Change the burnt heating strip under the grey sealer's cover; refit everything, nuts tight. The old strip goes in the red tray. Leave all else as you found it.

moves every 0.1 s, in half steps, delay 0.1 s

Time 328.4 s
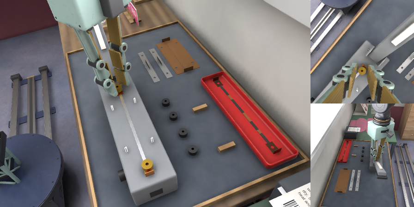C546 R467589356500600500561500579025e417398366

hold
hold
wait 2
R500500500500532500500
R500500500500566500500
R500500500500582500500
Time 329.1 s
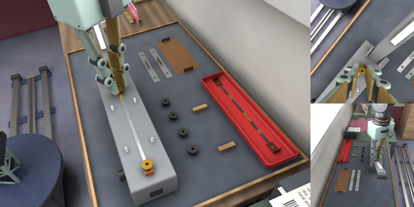C546 R467589356500600500567500574018e417398366

R500500500500582500500
R500500500500582500500
R500500500500582500500
R500500500500582500500
R500500500500580500500
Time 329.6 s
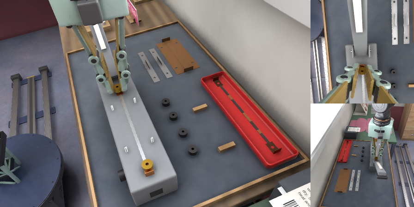C546 R467589356500600500600500507018e417398366

R500500500500580500500
R500500500500582500500
R500500500500582500500
R500500500498582501500
R500500500498582501500
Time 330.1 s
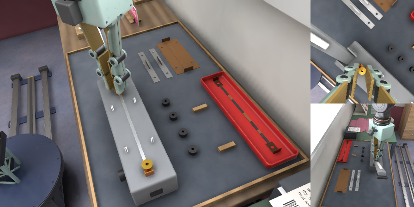C546 R467589356500600500578500437018e417398366

R500500500500582500500
R500500500501580497500
R500500500499580498500
R500500500498582501500
R500500500501582502500
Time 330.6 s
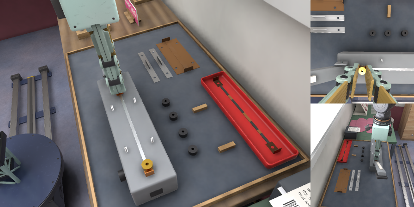C546 R467589355501600500514500401018e417398366

R500500500502582499500
R500500500500582500500
R500500500500582500500
R500500500500580500500
R498500501500580500500
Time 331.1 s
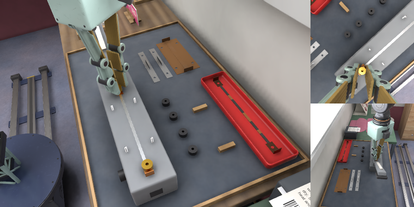C546 R467589355500600500442500419018e417398366

R500500500500582500500
R500500500500582500500
R500500500500582500500
R500500500500582500500
R500500500500582500500
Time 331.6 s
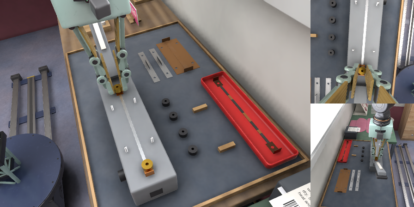C546 R467589355499600500404500473018e417398366

R500500500499582498500
R501500502500580500500
R501500502500580500500
R501500502500582500500
R500500500500582500500
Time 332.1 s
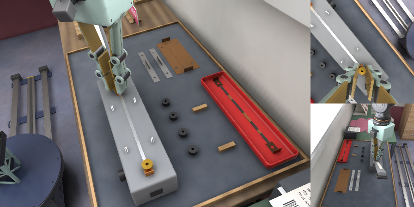C546 R467589355499600500415500553018e417398366

R500500500500582500500
R500500500499582498500
R501500502499580498510
R500500500500560500500
R500500500500528500500
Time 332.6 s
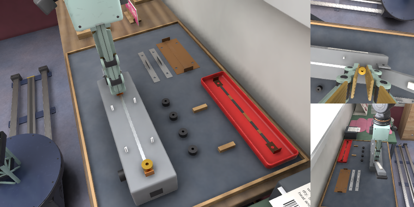C546 R466589355500600500474500597018e417398366

hold
hold
R501500502500478500500
R500500500500446500500
R500498500500424500500
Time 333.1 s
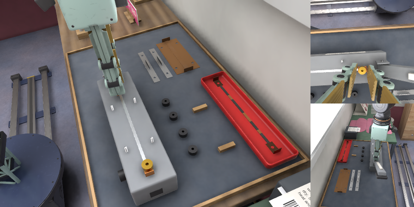C546 R467589356500600500481500598028e417398366

R500498500500418500500
R500498500500418500500
R500500500500418500500
R500500500500420500500
R500500500500420500500
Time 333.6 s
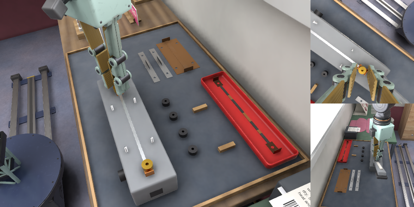C546 R467589356500600500425500566028e417398366

R500500500500418500500
R500500500500418500500
R500500500500418500500
R500500500500418500500
R500500500498418501500
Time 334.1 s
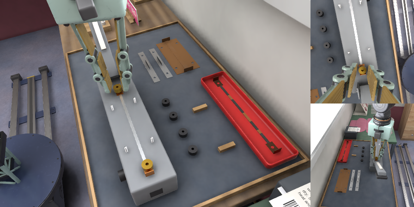C546 R467589356500600500401500490028e417398366

R500500500498420501500
R500500500501420502500
R499500498501418502500
R500500500500418500500
R500500500500418500500
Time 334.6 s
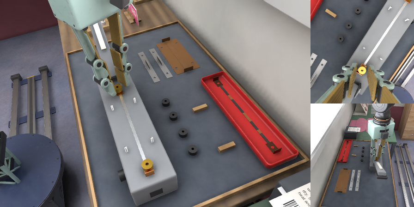C546 R467589355499600500435500424028e417398366

R500500500500420500500
R502502499500420500500
R500500500500418500500
R500500500500418500500
R500500500500418500500
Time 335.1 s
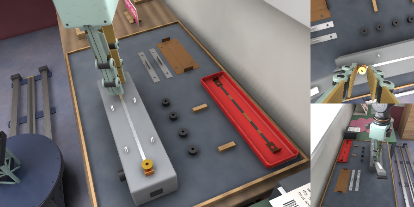C546 R467589355500600500504500400028e417398366

R500500500500418500500
R500500500500420500500
R500500500500420500500
R500500500500418500500
R500500500500418500500
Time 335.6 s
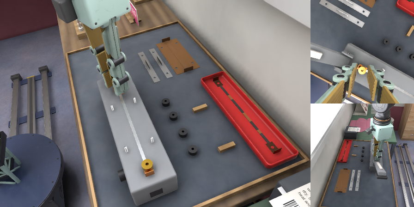C546 R467589355500600500571500430028e417398366

R500500500500418500500
R500500500500420500500
R500500500501420502500
R500500500501418502500
R500500500500418500500
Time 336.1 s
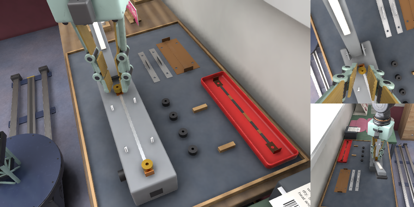C546 R467589355500600500600500498028e417398366

R500500500500418500500
R500500500500418500500
R500502500500420500500
R500502500500430500500
R500502500500458500500
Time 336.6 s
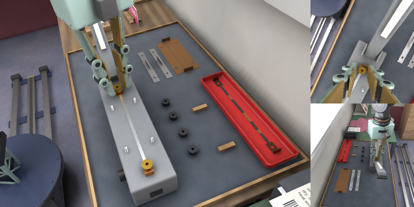C546 R467589355500600500574501567028e417398366

hold
hold
hold
hold
R500502500500500500472
hold
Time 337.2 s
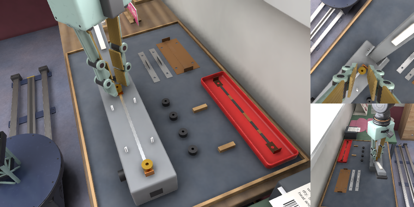C546 R467589356500600500561500580028e417398366

hold
hold
hold
hold
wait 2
R500502500500534500500
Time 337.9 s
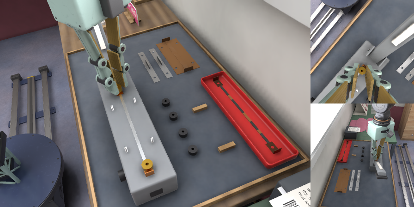C546 R467589356500600500560500580018e417398366

R500502500500568500500
R500502500500582500500
R500502500500582500500
R500502500500582500500
R500502500500584500500
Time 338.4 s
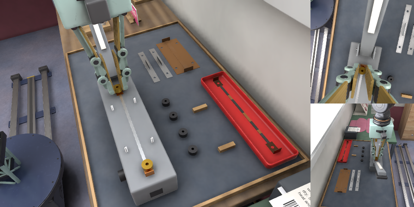C546 R467589356500600500595500531018e417398366

R500502500500584500500
R500502500500584500500
R500502500500582500500
R500502500500582500500
R500502500500584500500
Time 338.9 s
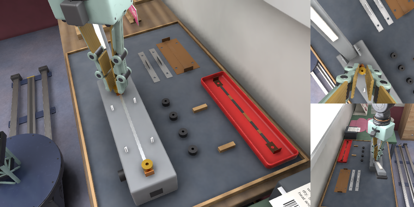C546 R467589356500600500590500457018e417398366

R500502500500584500500
R500502500498582501500
R500502500498582501500
R500502500500584500500
R500502500501584497500
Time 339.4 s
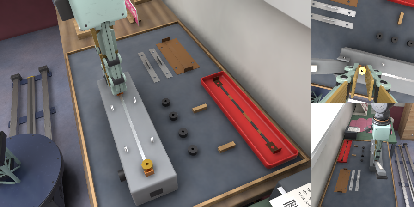C546 R467589356499600500536500407018e417398367

R500502500499582498500
R500502500498582501500
R500502500501582502500
R500502500500582500500
R500502500500582500500
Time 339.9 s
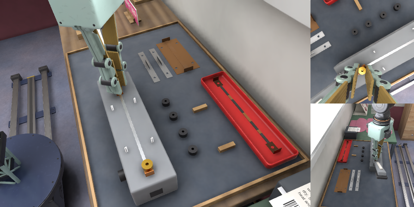C546 R467589355500600500462500407018e417398366

R500502500500582500500
R500502500500582500500
R500502500500582500500
R500502500500582500500
R500502500499582498500
